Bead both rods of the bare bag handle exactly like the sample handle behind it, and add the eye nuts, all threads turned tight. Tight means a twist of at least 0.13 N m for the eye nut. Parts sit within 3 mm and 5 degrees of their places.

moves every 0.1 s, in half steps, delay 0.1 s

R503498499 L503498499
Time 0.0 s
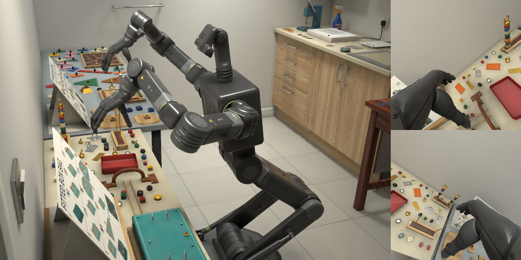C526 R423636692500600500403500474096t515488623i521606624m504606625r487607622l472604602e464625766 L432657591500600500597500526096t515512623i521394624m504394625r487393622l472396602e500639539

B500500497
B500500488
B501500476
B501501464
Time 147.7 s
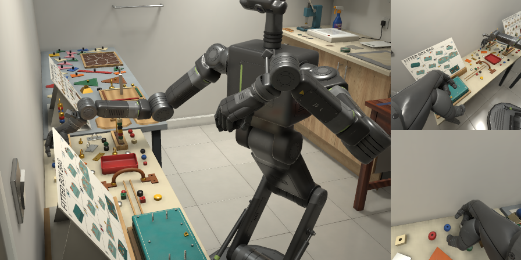C526 R367704628489592463404500528029t515516624i515577626m506544574r491540565l479539560e468669671 L527622511500592539600497506029t515484624i515422625m506456574r490459566l478461559e612625499

R502496501
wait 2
R500508496t500505500i500495500
R499518490
R499528486i500494500
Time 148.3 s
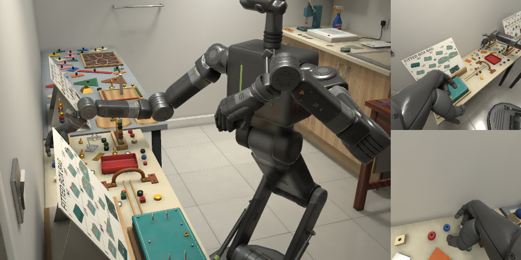C526 R366704628489592463404500528028t515517624i515576626m506544574r491540565l479539560e468669671 L527622511500592539600498506029t515484624i515422625m506456574r490459566l478461559e612625499

R497526485t500504500i500494500
R499524486i500494500
R499516490t500503500i500494500
R500508496t500504500i500494500
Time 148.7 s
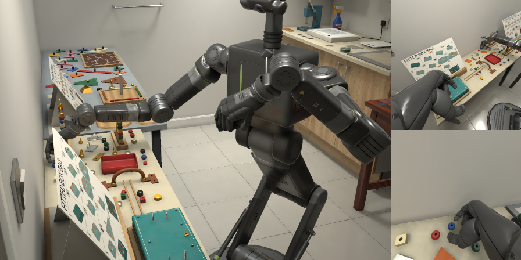C526 R366711625490592463404500528018t515523624i515568626m507544574r491540565l479539560e467670667 L527622511500592539600497506029t515484624i515422625m506456574r490459566l478461559e612625499

R501502498t500504500i500494500
R501500498t500504500i500494500
Rt500504500i501494500
Rt500504500i501494500
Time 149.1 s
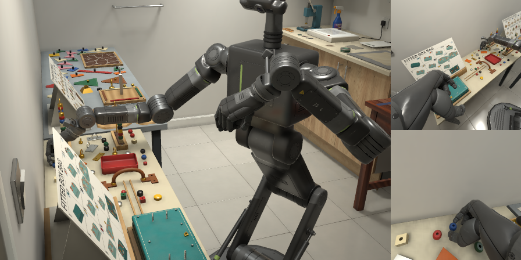C526 R365712624489592463404500528010t515527624i515561626m507544574r491540565l479539560e467670666 L527622511500592539600498506029t515484624i515422625m506456574r490459566l478461559e612625499

R502496501t500502500i500497499
Rt500507498i501492497m500500499r500500499l500500499
R502492504t501513496i502487495m500500497r500500497l500500497
R506476510t501515496i502486495l501500497
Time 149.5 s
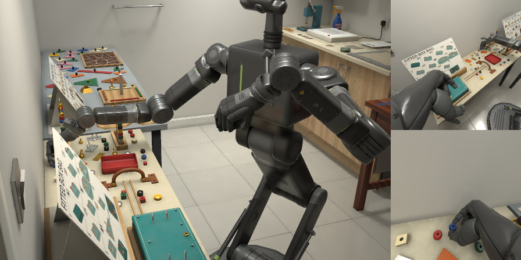C526 R365712624489592463404500528008t515528624i516558625m507544574r491540565l479539559e467670666 L527622511500592539600497506029t515484624i515422625m506456574r490459566l478461559e612625499

R512458519t501515496i502486495m500500497r499500497
R523444520m500500497r499500497l501501497
R537438517500498500500m500500497
R552426509500492500500m500500497r500500497
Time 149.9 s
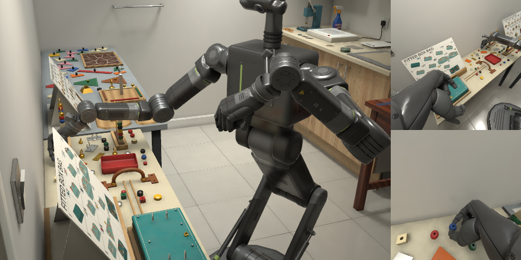C526 R368704627489592463404500528007t515529624i516558625m507544570r490540561l479540555e469671672 L527622511500592539600498506029t515484624i515422625m506456574r490459566l478461559e612625499

R566418506500486500500m500500497r500501497l500500498
R579406504500480500500e517496563
R587400502498476499500m500500497r500501498l500500498
R592394505498474499500
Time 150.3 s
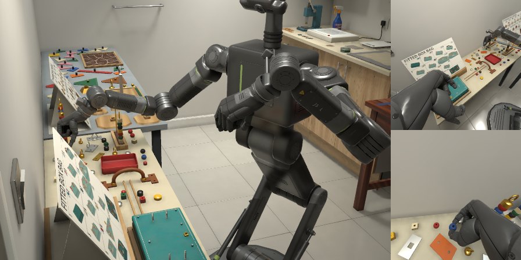C526 R379690628492592462402499520007t515529624i516558625m507544567r490541558l479540553e472671680 L527622511500592539600497506029t515484624i515422625m506456574r490459566l478461559e612625499

R594392508498472499500t502515496m500500497r500501498l500501498
R595398520501474498500
R596406537501474498500
R595426564501474498500
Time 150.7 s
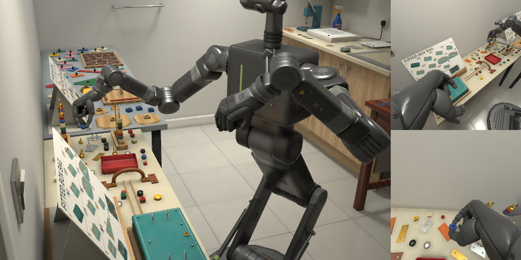C526 R400668631499592461400499502007t515529624i516558625m507544563r490542556l478541551e475667694 L527622511500592539600498506029t515484624i515422625m506456574r490459566l478461559e612625499

R587448589498472499500
R571478613499472497500
R554500623501474498500
R541518625501474498500
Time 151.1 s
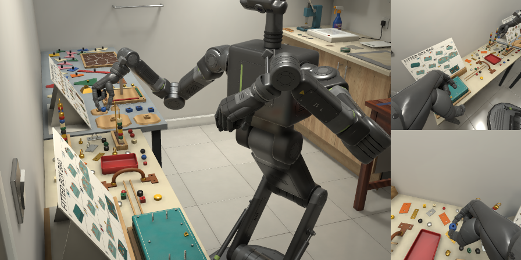C526 R414659646505592461401499486007t515529624i516558625m507544563r490542556l478541551e483668702 L527622511500592539600498506029t515484624i515422625m506456574r490459566l478461559e612625499

R532524617500476500500
R524524595498482499500
R515516566500488500500
R508508535501492498500
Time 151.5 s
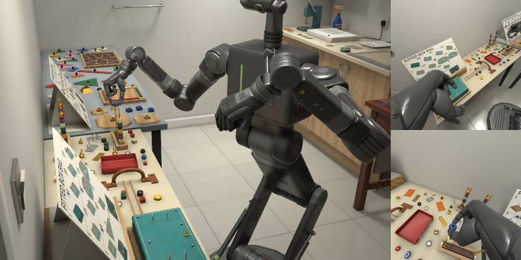C526 R422664670511592462405499470007t515529624i516558625m507544563r490542556l478541551e495672708 L527622511500592539600498506029t515484624i515422625m506456574r490459566l478461559e612625499

hold
hold
hold
hold
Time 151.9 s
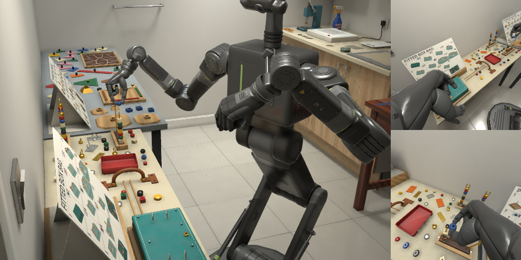C526 R422665673513592463405500468007t515529624i516558625m507544563r490542556l478541551e496672709 L527622511500592539600498506029t515484624i515422625m506456574r490459566l478461559e612625499

hold
R499500497
hold
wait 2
R501498494
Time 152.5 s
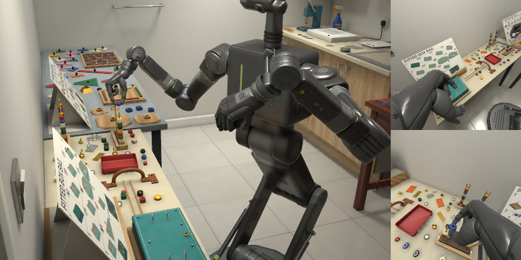C526 R422665673513592463405500468007t515529624i516558625m507544563r490542556l478541551e496672709 L527622511500592539600498506029t515484624i515422625m506456574r490459566l478461559e612625499

R503500488
R503502483
R502504480
R502506485
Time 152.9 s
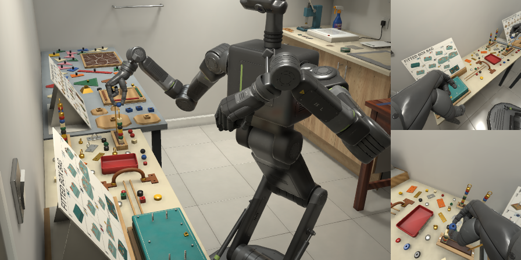C526 R422665670513592463405500468007t515529624i516558625m507544563r490542556l478541551e496672708 L527622511500592539600498506029t515484624i515422625m506456574r490459566l478461559e612625499

R502506489
R500508496
R499512497
R501516498
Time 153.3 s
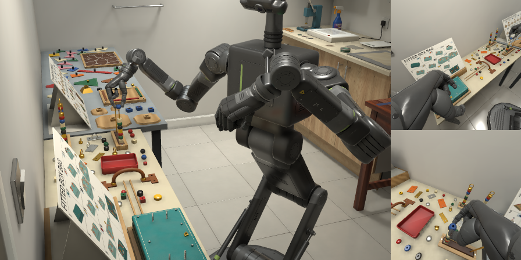C526 R423667669513592463405500468007t515529624i516558625m507544563r490542556l478541551e496673707 L527622511500592539600498506029t515484624i515422625m506456574r490459566l478461559e612625499

R501516498
R501522498
R500530500
R501536498
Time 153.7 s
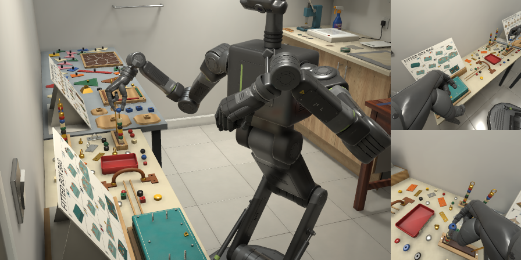C526 R422672669513592463405500468007t515529624i516558625m507544563r490542556l478541551e499676706 L527622511500592539600498506029t515484624i515422625m506456574r490459566l478461559e612625499

R501534498
R500522500
R500508500
hold
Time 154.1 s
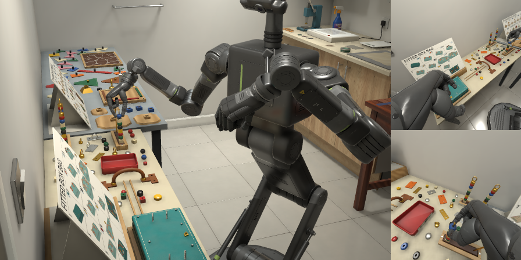C526 R422677669513592463405500468007t515529624i516558625m507544563r490542556l478541551e501677706 L527622511500592539600498506029t515484624i515422625m506456574r490459566l478461559e612625499

hold
R501500498t501508498i501493498
Rt499500500i500499500
R501502498t500499500i500501500
Rt500498500i500501500
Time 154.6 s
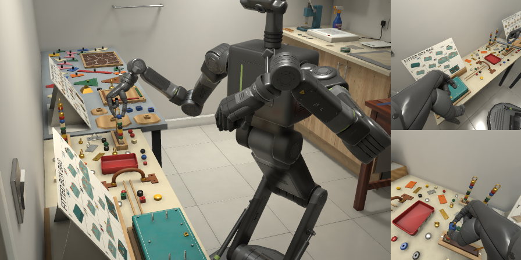C526 R423677669513592463405500468009t515528624i516559626m507544563r490542556l478541551e502677705 L527622511500592539600498506029t515484624i515422625m506456574r490459566l478461559e612625499

R500502500t501498500i500502500
R500498500t500498500i499503500
R500478500t500493500i499511500m500500502r500500503l500500502
R504452500t500488500i500516500m500499507r500499503l500499503e477488503
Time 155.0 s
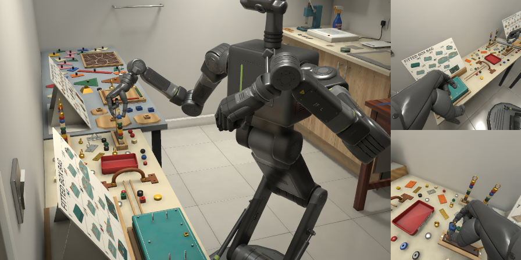C526 R423677669513592463405500468015t515524624i515564626m507544564r490542556l478541551e501677706 L527622511500592539600498506029t515484624i515422625m506456574r490459566l478461559e612625499

R515424511502504501500t500490500r500498507l501498506
R531416530503510499500t500496500m499500506l500500504e491470532
R556446560504520500500m499500505l500500502e537480544
R571496585507530500500r500500502l500500502e591500543
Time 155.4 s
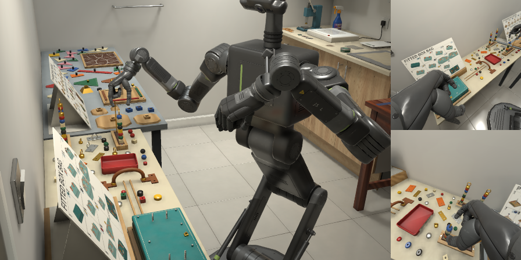C526 R428663674510593464403500474029t515516624i515577626m506543572r490540563l478540557e500673711 L527622511500592539600498506029t515484624i515422625m506456574r490459566l478461559e612625499

R558554596507538500500r500500502e618516527
R527586594509538501500r500500502
R501610586510538499500r500500502l501500501
R486618580510538499500l501500501
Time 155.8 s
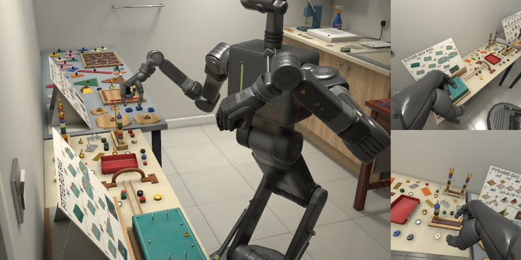C526 R435675691502594467400500496029t515516624i515577626m506543574r490540565l478539558e517676714 L528622512500592539600498506029t515484624i515422625m506456574r490459566l478461559e612625499

R479618573510538499500
R478608566509536501500
R483586550509528501500l500500501
R486564536507520500500
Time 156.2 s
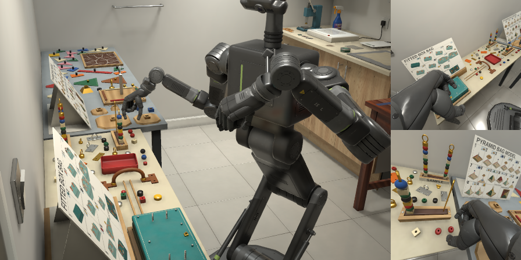C526 R431697706495596472402501521029t515516624i515577626m506543574r490540566l479539559e528682707 L528622511500592539600498506029t515484624i515422625m506456574r490459566l478461559e612625499

R490532517504510500500
R495510504
R499500497502502501500
hold
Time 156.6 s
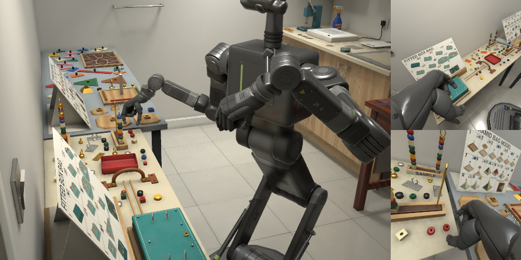C526 R430703709493597475404500527029t515516624i515577626m506543574r490540566l479539560e529684704 L528622511500592539600498506029t515484624i515422625m506456574r490459566l478461559e612625499

hold
hold
hold
R499510495t500503500i500496500
R496520491t500505500i500494500
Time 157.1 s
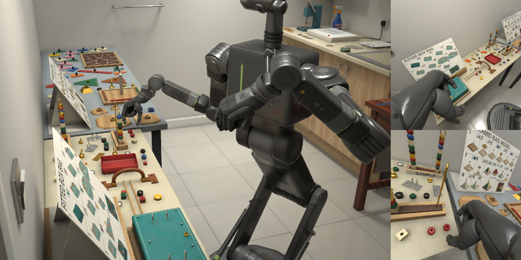C526 R430704709493597475404500528028t515516625i516577626m506543574r490540566l479539560e529684704 L528622511500592539600498506029t515484624i515422625m506456574r490459566l478461559e612625499

R495530488t500505500i500494500
R495530488t500505500i500494500
R498528487t499504500i499493500
R499520490t499504500i499493500
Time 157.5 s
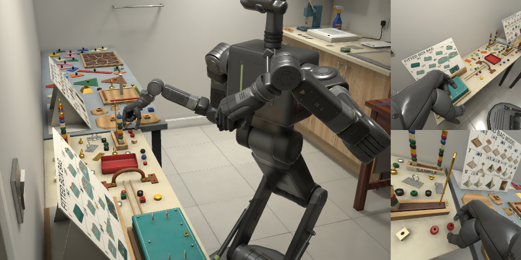C526 R429709707493597475404500528020t515522625i516570626m506543574r490540566l479539560e530685702 L528622511500592539600498506029t515484624i515422625m506456574r490459566l478461559e612625499

R499512495t500505500i500493500
Rt500505500i501492500
R498502499t500505500i501492500
Rt500505500i501492500
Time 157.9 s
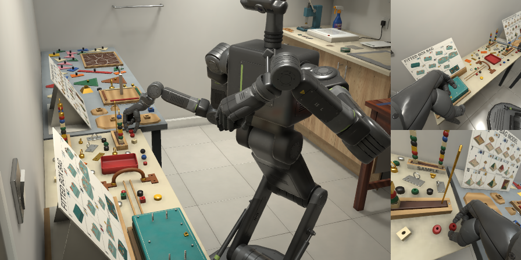C526 R429711706493597475404500528009t515527625i516560626m506543574r490540566l479539560e530686700 L528622511500592539600498506029t515484624i515422625m506456574r490459566l478461559e612625499

Rt500504499i500495498
R499498497t501509497i502490496m500500498r500501498l500500498
Rt501515496i502486494m500500497r500500497
R500494500t501516495i502486494r500500497l501500497
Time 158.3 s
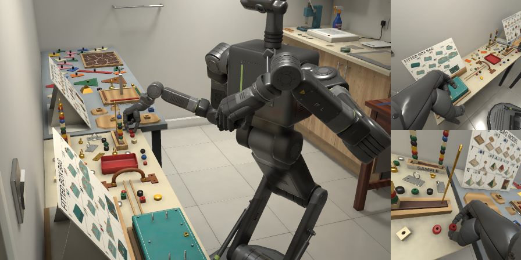C526 R429711706493597475404500528008t515528624i516558626m506543572r490540565l479539558e530686700 L528622511500592539600498506029t515484624i515422625m506456574r490459566l478461559e612625499

R501478505t501516496i502485495m500500497r500500497
R504460509m500500497r500500497l501501498
R505444499m500500497r500500497l500500498
R508434482500496500500m500500497r500500497l500500498
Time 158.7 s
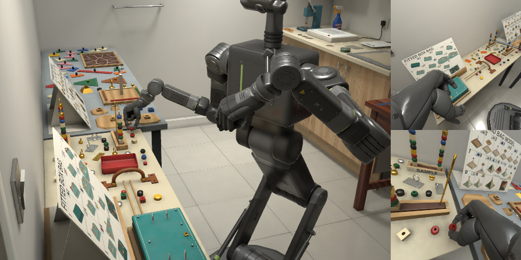C526 R430705707493597475404500528007t515528624i516558626m506544569r490540561l479540556e529685703 L528622511500592539600498506029t515484624i515422625m506456574r490459566l478461559e612625499

R511424460500486500500
R512414447500472500500m500500497r500501497l500501498
R511404433500464500500
R510400423498458499500m500500497l500501498
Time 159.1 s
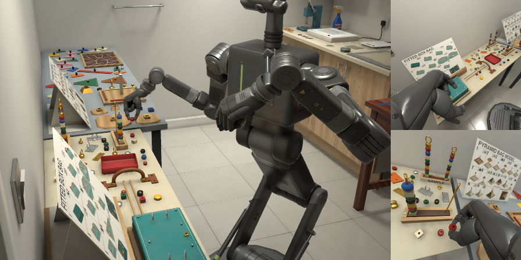C526 R432689698496597475401499513007t515528624i516558626m506544566r491541558l479541553e526681708 L528622511500592539600498506029t515484624i515422625m506456574r490459566l478461559e612625499

R502398416498456499500r499501498l500501498
R489402415500456500500
R470414416500458500500m500501498r499501499
R453432422498462499500
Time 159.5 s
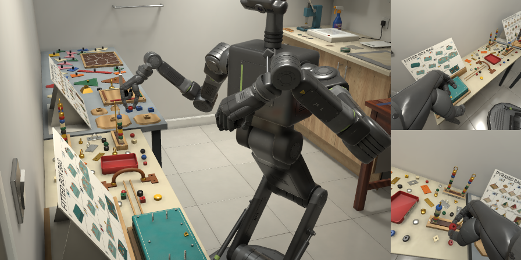C526 R432672683503597475401499487007t515528624i516558626m506544564r490542556l478542551e515676713 L528622511500592539600498506029t515484624i515422625m506456574r490459566l478461559e612625499

R449458441499470497500
R455478462500480500500
R473492482
R490496494499496502500
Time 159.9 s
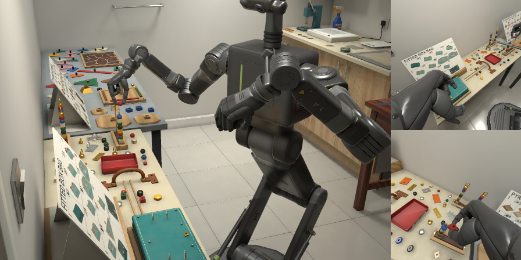C526 R422664673508597476405500468008t515528624i516558626m506545563r490542556l478542551e497666716 L527622511500592539600498506029t515484624i515422625m506456574r490459566l478461559e612625499

hold
hold
hold
R501500494
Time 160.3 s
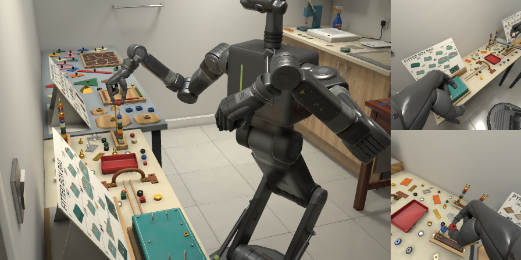C526 R422664673508597476405500468008t515528624i516558626m506545563r490542556l478542551e497666716 L528622511500592539600498506029t515484624i515422625m506456574r490459566l478461559e612625499

R503502488
R504504481
R502504480
R503504483
